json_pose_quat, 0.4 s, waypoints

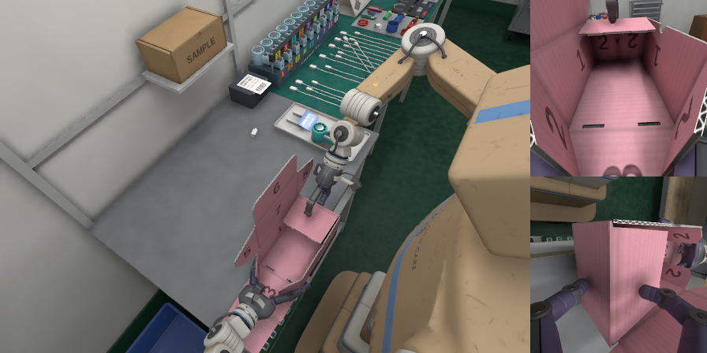R 349 -73 877, 2 61 -79, 2 79 61, 57, tips 0 -43 146, 0 31 136. L 346 99 819, 0 -94 -34, -100 1 -1, 126, tips 0 78 145, 0 -71 148. Base. Camera 179 316 1644, 37 -45 -81, -82 -56 -7
{"right": {"position": [0.349, -0.073, 0.877], "rotation": [0.005, 0.014, 0.946, 0.325], "gripper": 0.057, "thumb": [0.000, -0.043, 0.146], "index": [0.000, 0.031, 0.136]}, "left": {"position": [0.346, 0.099, 0.819], "rotation": [0.404, 0.575, -0.583, 0.408], "gripper": 0.126, "thumb": [0.000, 0.078, 0.145], "index": [0.000, -0.071, 0.148]}, "base": [0.000, 0.000, 0.000]}

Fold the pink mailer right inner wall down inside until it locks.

{"right": {"position": [0.349, -0.068, 0.870], "rotation": [-0.001, 0.000, 0.970, 0.242], "gripper": 0.064, "thumb": [0.000, -0.046, 0.146], "index": [0.000, 0.034, 0.137]}, "left": {"position": [0.346, 0.098, 0.818], "rotation": [0.404, 0.576, -0.582, 0.408], "gripper": 0.115, "thumb": [0.000, 0.070, 0.148], "index": [0.000, -0.058, 0.152]}}
